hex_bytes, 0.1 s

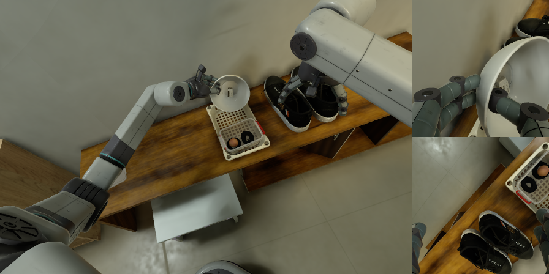R 181 484 361, 0 100 0, -88 0 48, 126, tips 0 -75 146, 12 74 147, -12 74 147. L -84 606 595, 50 58 64, 70 16 -70, 0, tips 0 6 144, 12 -7 145, -12 -9 145. Camera 782, -17 85 51, 98 20 0

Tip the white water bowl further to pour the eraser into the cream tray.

8008008008008008000008008008008008008008008008007DF7DB81685D83F819FF3800800800800800800800800800
